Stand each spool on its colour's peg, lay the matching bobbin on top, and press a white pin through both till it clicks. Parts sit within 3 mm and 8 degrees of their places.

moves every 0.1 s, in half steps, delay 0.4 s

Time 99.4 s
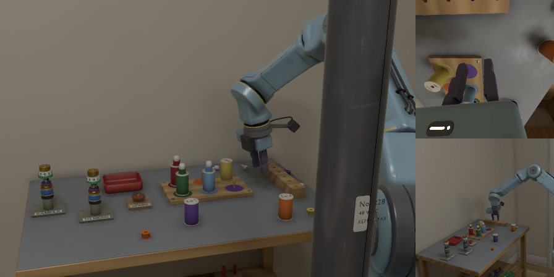C516 R539604540516598508542500409026e568513477

R546526444496526525500
R537524458498520521500
R525518471499514514500
R512510486500508508500
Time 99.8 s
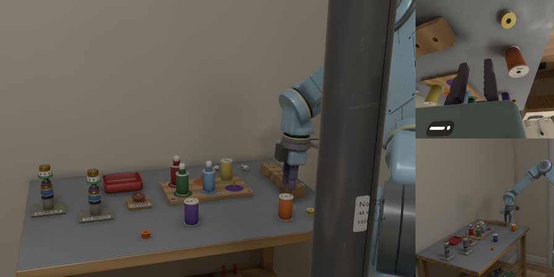C516 R552610523491600499517501401026e591508470

R502502496
hold
hold
R500514500
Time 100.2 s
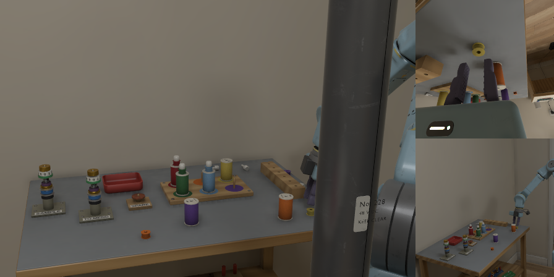C516 R561614513476597500501500400026e605509464

R501528501
R501530501
R501522501
R500514500
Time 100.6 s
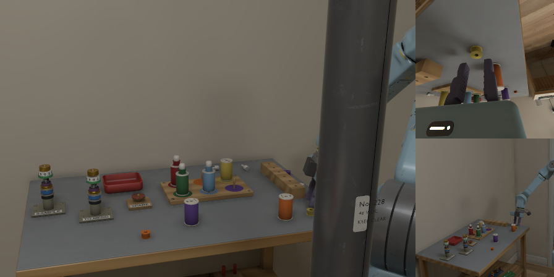C516 R561615513474597500500500400026e606510464

R499504501
hold
R500498500500500500491
R500500500
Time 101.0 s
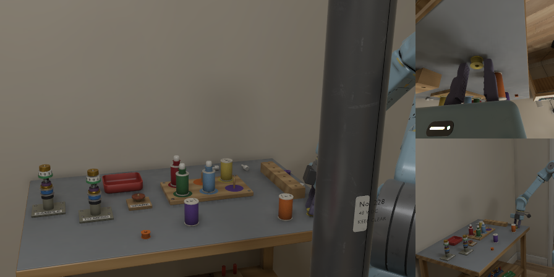C516 R561620513474597500500500400026e606513467

hold
R500500503
R500500503500500500496
R500500500
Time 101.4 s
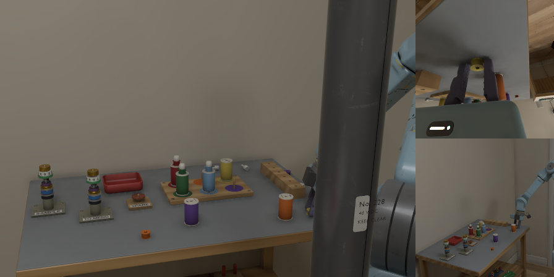C516 R561621513474597500500500400024e606513467

hold
hold
hold
R496486504
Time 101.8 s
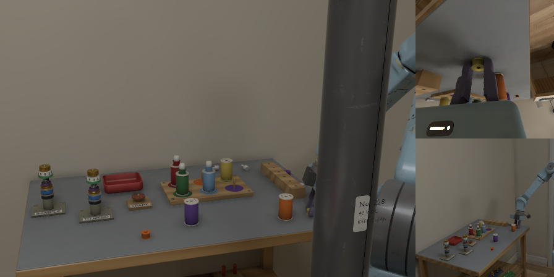C516 R561621513474597500500500400019e606513467

R492474510
R481466520
R467464535
R449458551
R440458562
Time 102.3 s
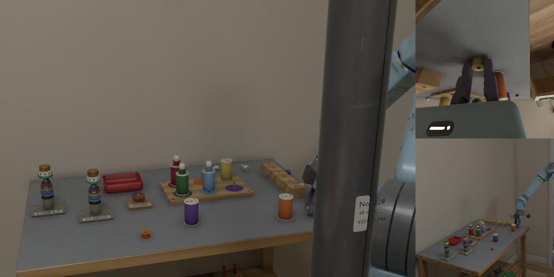C516 R560619514474597500500500400019e606513467

R432458570e450518534
R429462573e447524537
R427466577e437530541
R426474576e433536542
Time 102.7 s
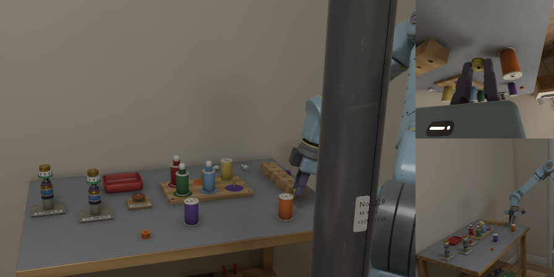C516 R552610523474597500500500400019e601511468

R427480577e429546543
R424484580
R429492573
R433498569501500499500
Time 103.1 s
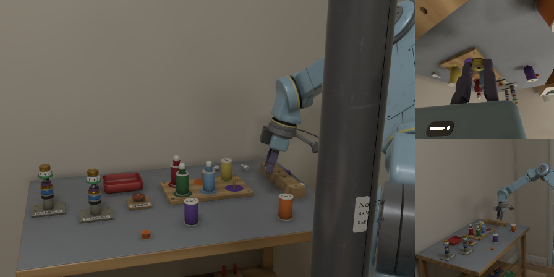C516 R537602539474597500500500400019e589516476

R446502557
R463504539
R483500520
R495500507
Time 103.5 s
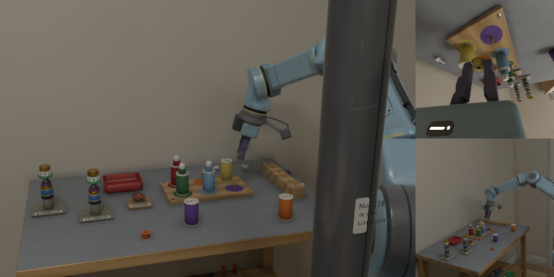C516 R521599555474597500500500400019e572527485

hold
hold
R500512500
R500520500
